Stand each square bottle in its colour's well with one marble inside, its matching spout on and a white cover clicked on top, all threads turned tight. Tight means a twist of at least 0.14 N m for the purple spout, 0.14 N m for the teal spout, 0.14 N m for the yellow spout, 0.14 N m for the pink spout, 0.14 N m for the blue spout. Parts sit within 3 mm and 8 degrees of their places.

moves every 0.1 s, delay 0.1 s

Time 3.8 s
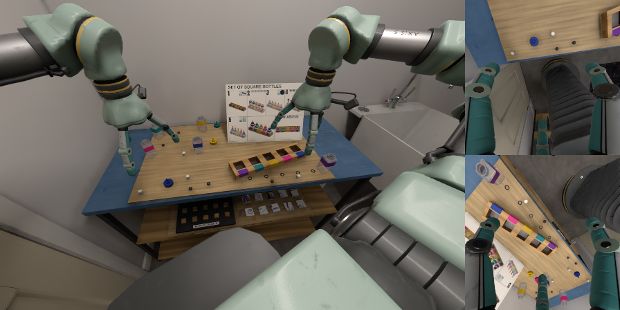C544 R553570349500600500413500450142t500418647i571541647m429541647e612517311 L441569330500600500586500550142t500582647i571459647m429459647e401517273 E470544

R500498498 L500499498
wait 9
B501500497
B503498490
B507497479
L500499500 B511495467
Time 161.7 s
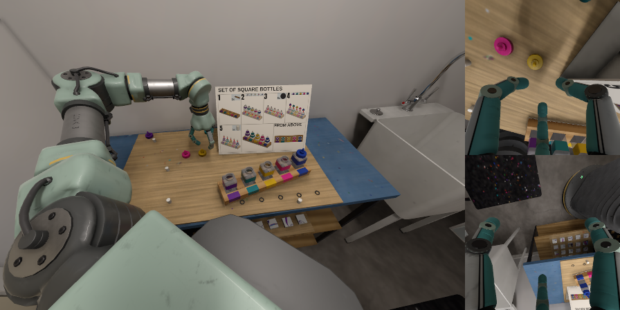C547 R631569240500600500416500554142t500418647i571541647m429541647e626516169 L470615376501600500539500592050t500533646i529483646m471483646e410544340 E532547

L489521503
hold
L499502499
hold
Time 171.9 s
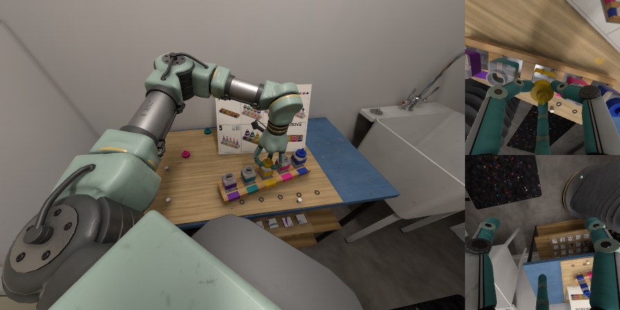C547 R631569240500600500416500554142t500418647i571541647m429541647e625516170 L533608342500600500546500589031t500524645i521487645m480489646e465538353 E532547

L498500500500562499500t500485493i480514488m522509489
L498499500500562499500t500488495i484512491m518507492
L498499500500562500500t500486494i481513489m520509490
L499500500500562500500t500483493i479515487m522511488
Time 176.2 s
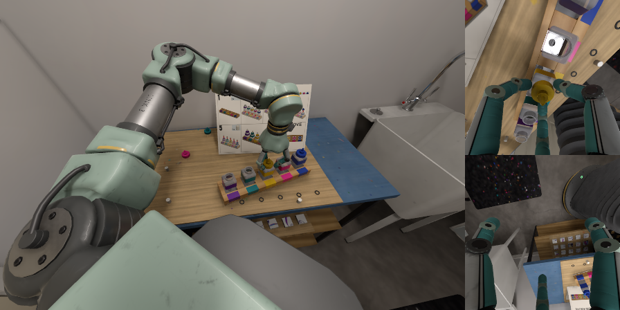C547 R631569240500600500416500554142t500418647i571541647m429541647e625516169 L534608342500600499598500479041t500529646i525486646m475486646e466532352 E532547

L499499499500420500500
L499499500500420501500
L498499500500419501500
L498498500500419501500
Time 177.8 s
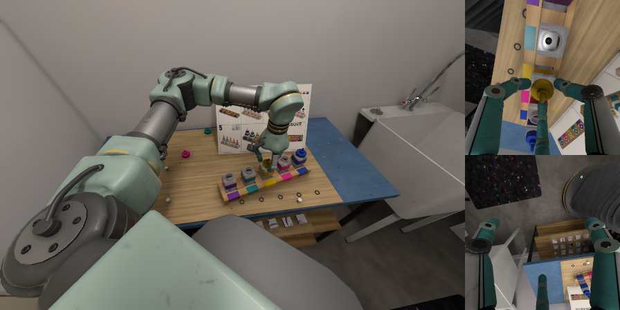C547 R631569240500600500416500554142t500418647i571541647m429541647e625516169 L534607342500600500413500548043t500530647i526485647m474485647e464547354 E532547

hold
Lt500498500i499500500m501501500
Lt500494500i495502500m505503500
L498498500500501500500
Li495503500m504503500
L498499500500502500500t500495498i494504498m506504498
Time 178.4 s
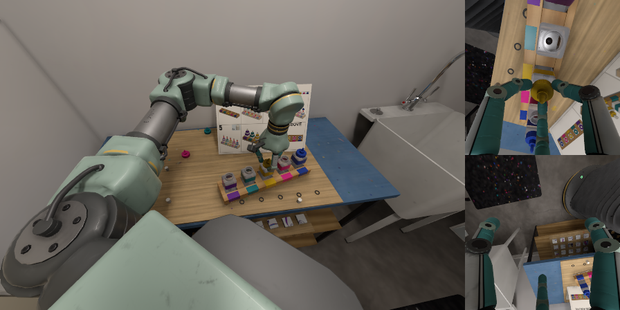C547 R631569240500600500416500554142t500418647i571541647m429541647e625516169 L534607342500600500413500549035t500525647i523486647m478487647e464547354 E532547

L499500500500504500500t500489495i487508493m514508493
L499500499500506500500t500486494i485509492m516509492
L499500499500517499500t500490496i488508494m513507494
L499500499500532499500t500490496
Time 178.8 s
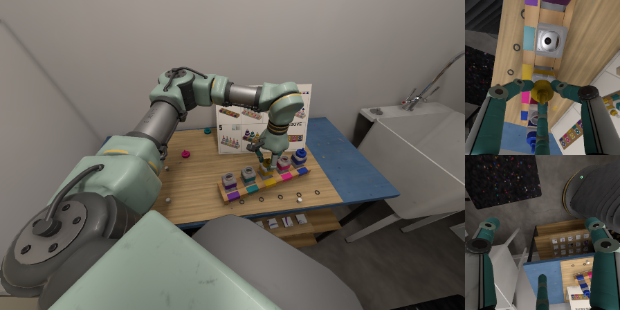C547 R631569240500600500416500554142t500418647i571541647m429541647e625516169 L534608342499600500415500552032t500524646i521487646m479488646e464546354 E532547

L498501499500547499500t500489496m513507494
L498501499500556500500i488508494
L499501500500559500500
L499501500500560500500
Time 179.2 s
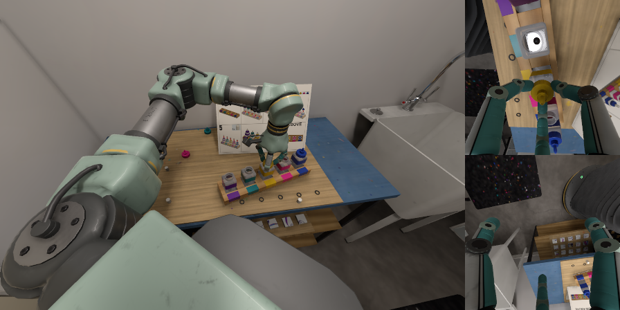C547 R631569240500600500416500554142t500418647i571541647m429541647e625516169 L534608342500600500448500585032t500524646i521487646m479488646e464543354 E532547

L499500500500560500500
L499500499500560500500
L499500499500560500500t500488495i487509494m514508494
L499500499499560500500
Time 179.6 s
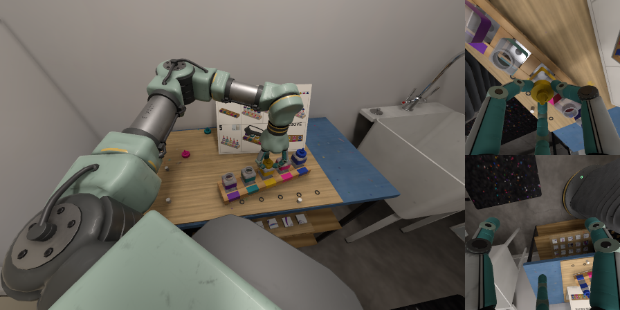C547 R631569240500600500416500554142t500418647i571541647m429541647e625516170 L534608342500600500509500600032t500524646i521487646m479488646e465540353 E532547

L498500500499560500500
L498499500499560499500
L498499500500560499500m514508493
L499500499500561499500
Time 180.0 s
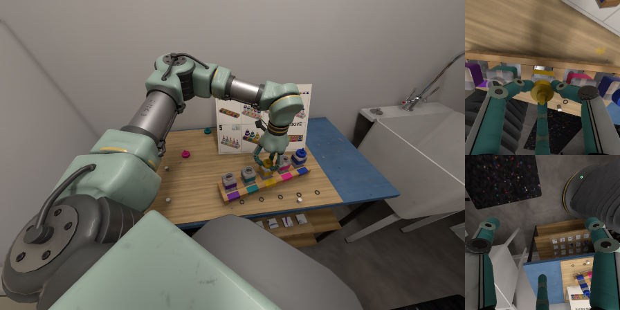C547 R631569240500600500416500554142t500418647i571541647m429541647e625516169 L534608342499600500561501580032t500523646i521487646m479488646e465538353 E532547

L499500499500561500500i486510493
L499500500500561500500
L499499500500560500500
L499499500500560499500
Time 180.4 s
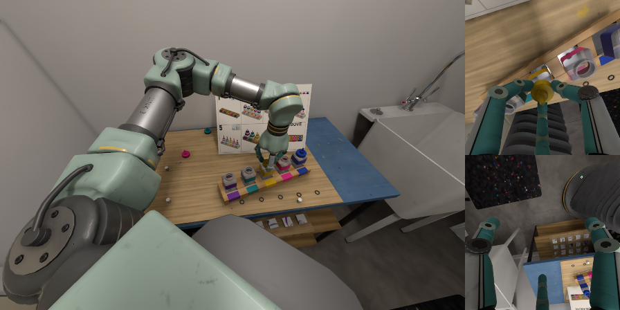C547 R631569240500600500416500554142t500418647i571541647m429541647e625516169 L534608342500600500596501527032t500523646i521488646m480488646e466535352 E532547

L499500500500560499500t500487495m515509493
L499500499500560499500
L499500499500560500500
L499499500500560500500
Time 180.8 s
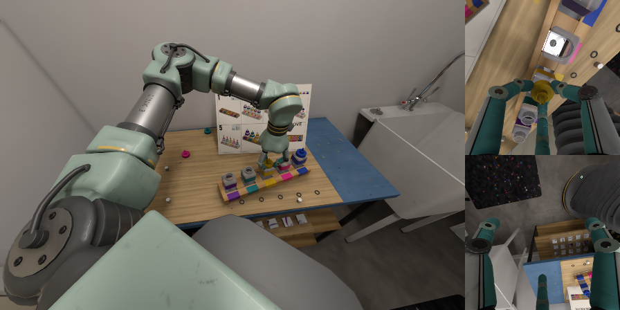C547 R631569240500600500416500554142t500418647i571541647m429541647e625516170 L534608342500600500593500464031t500523646i521488646m479488646e466532352 E532547

L499500500500560500500
L499500500500560500500
L499500500500561499500
L499500500500561499500
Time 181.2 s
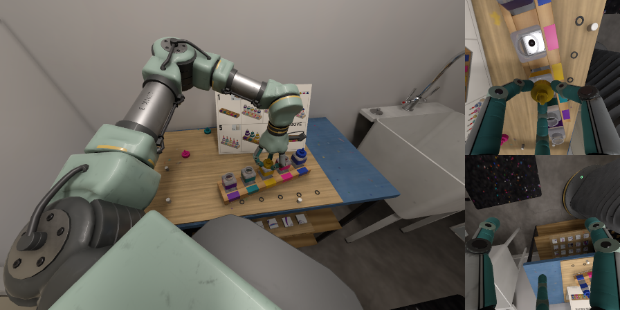C547 R631569240500600500416500554142t500418647i571541647m429541647e625516170 L534608342500600500553500415031t500523646i521488646m479488646e467530351 E532547

L498500500499561500500
L499500500500556500500
L499500500500540500500
L499500499500523500500
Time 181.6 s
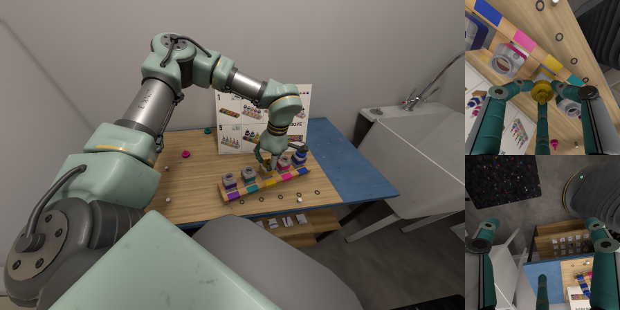C547 R631569240500600500416500554142t500418647i571541647m429541647e625516170 L534609342500600500492500400031t500523646i521488646m479488646e467528351 E532547

hold
hold
hold
hold
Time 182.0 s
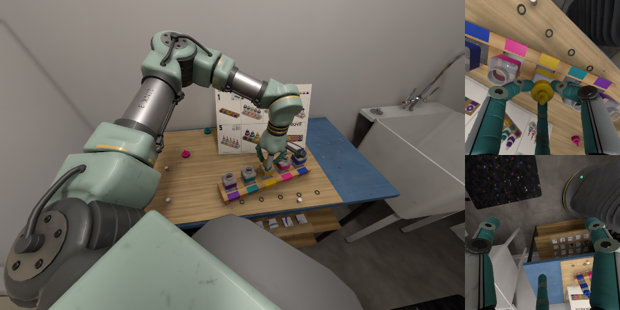C547 R631569240500600500416500554142t500418647i571541647m429541647e625516170 L534609342499600500472500404031t500523646i521488646m479488646e467527350 E532547

L499499500t500491497i490507496m510506496
Lt500497499i497502499m503502499
Lt500501500i501500500m499500500
Lt500502500i502499500m498499500
Lt500503500i503498500m498498500
Lt500503500m498498500
hold
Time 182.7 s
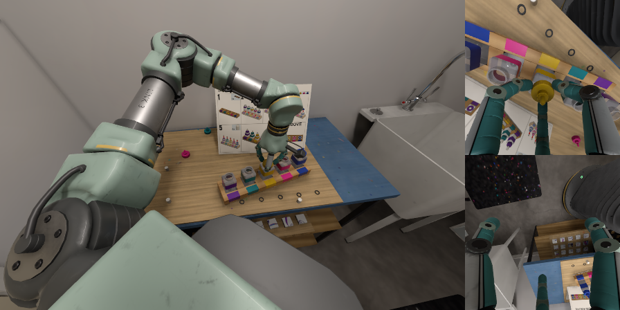C547 R631569240500600500416500554142t500418647i571541647m429541647e625516169 L534609342499600500472500404039t500527647i524486646m476486646e467527350 E532547

Lt500502500i501500500
L498499499500494500500i501500500m499500500
L498499499500473500500t500501500m499500500
L499499499500449500500
L499499500500430500500i501500500
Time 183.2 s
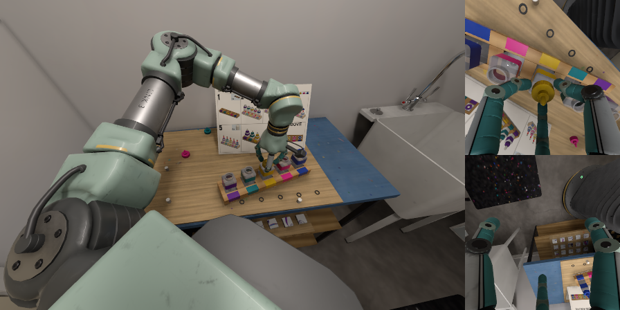C547 R631569240500600500416500554142t500418647i571541647m429541647e625516169 L534609342499600500484500401042t500529647i525485646m475486646e467528351 E532547

L499499500500421500500
L498498500501418500500m499499500
L498498500501416500500
L498498499501416500500
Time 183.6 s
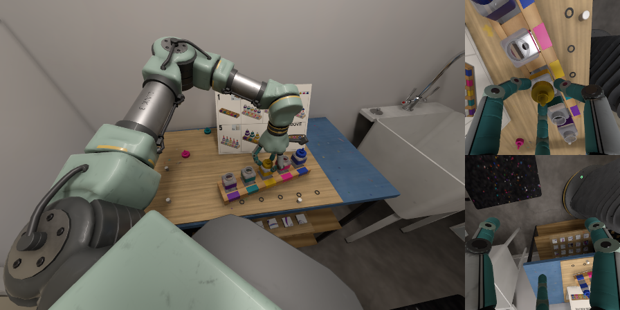C547 R631569240500600500416500554142t500418647i571541647m429541647e625516169 L534609342500600500561500421043t500530647i526485646m474485646e466531351 E532547

L498499499500416500500
L499499499500417500500
L499499499500417500500
L499498500500416500500
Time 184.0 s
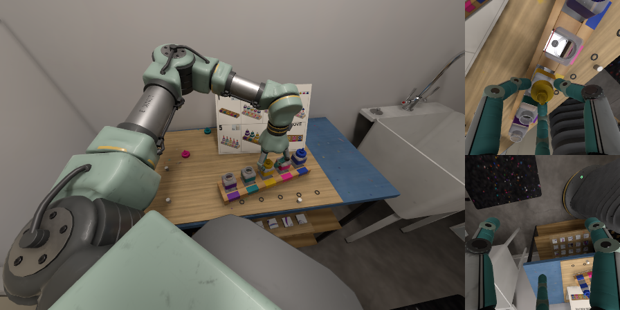C547 R631569240500600500416500554142t500418647i571541647m429541647e625516169 L533608342500600500599500487043t500530647i526485646m474485647e465534352 E532547

L499498500501416500500
L498498500500416500500
L499499499500417500500
L499499499500417500500
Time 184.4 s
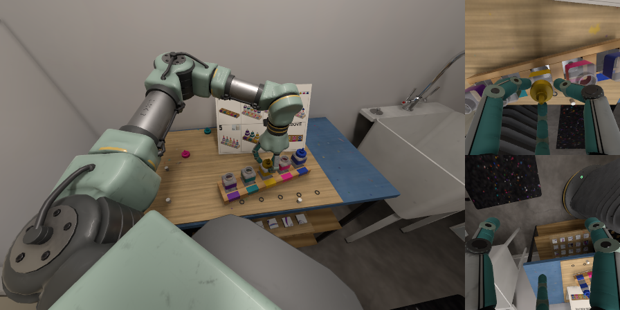C547 R631569240500600500416500554142t500418647i571541647m429541647e625516169 L534608342500600500564500577043t500530647i526485646m474485647e464539353 E532547

L499499499500417501500
L498499500500416501500
L499498500500416500500
L498498500500416500500
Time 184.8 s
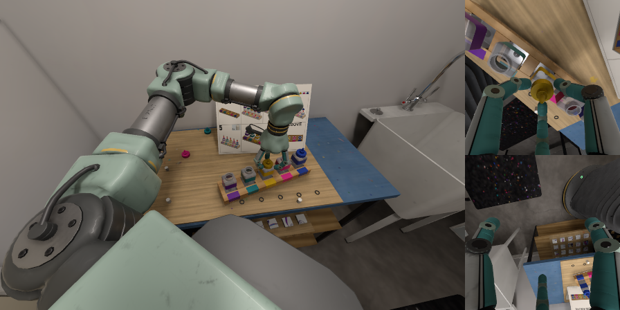C547 R631569240500600500416500554142t500418647i571541647m429541647e625516169 L534608342500600500492500600043t500530647i526485646m474485647e464543353 E532547

L499498499500422500500
L498499500500444500500
L499499499500468500500
hold
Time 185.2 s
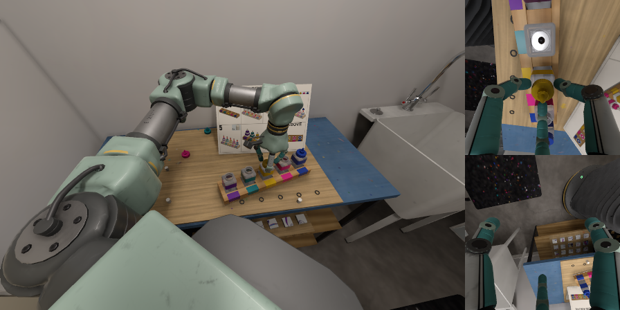C547 R631569240500600500416500554142t500418647i571541647m429541647e625516169 L534608342500600500418500557043t500530647i526485646m474485647e464548354 E532547

hold
hold
hold
Lt500495500i496502500m504503500
hold
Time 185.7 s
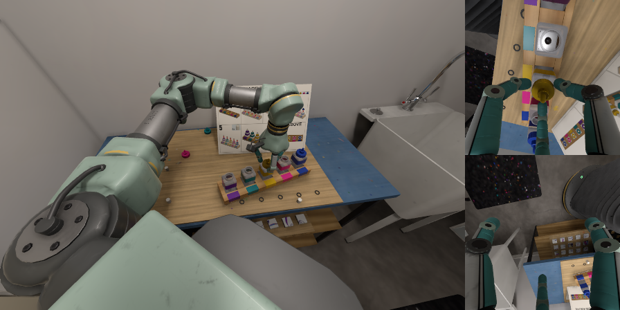C547 R631569240500600500416500554142t500418647i571541647m429541647e625516169 L534608342500600500414500552043t500530647i526485646m474485647e464549354 E532547

L498499500500501500500t500495500m504502500
Lt500499500i499500500m501500500
L498499500500503500500t500491496i489506495m511506495
L499500500500505500500t500483493i480512490m520512490
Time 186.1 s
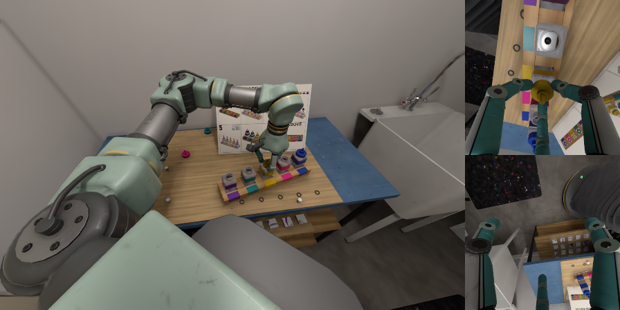C547 R631569240500600500416500554142t500418647i571541647m429541647e625516169 L534608342500600500415500552036t500525647i523487646m477487647e464549354 E532547

L499500500500510500500t500481491i477514487m523514487
L499501499500524500500i478513488
L499500499500540500500i479512489
L499501499500552499500t500484493i481512490m522512489
